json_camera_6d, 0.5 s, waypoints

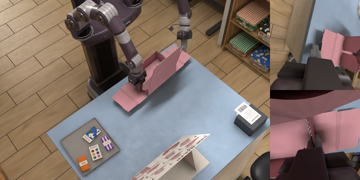R 23 -18 1841, 11 59 80, -72 60 -35, 6. L 299 -239 2002, 0 96 28, -64 21 -74, 0. Base. Camera 1584, -7 -55 -83
{"right": {"position": [0.023, -0.018, 1.841], "rotation": [0.690, 0.536, -0.488, -0.716, 0.605, -0.348], "gripper": 0.006}, "left": {"position": [0.299, -0.239, 2.002], "rotation": [0.766, 0.180, -0.617, -0.642, 0.211, -0.737], "gripper": 0.000}, "base": [0.000, 0.000, 0.000]}

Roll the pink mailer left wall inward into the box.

{"right": {"position": [0.024, -0.005, 1.863], "rotation": [0.689, 0.535, -0.489, -0.716, 0.607, -0.345], "gripper": 0.000}, "left": {"position": [0.289, -0.237, 1.989], "rotation": [0.766, 0.176, -0.618, -0.642, 0.212, -0.737], "gripper": 0.000}, "base": [0.000, 0.000, 0.000]}
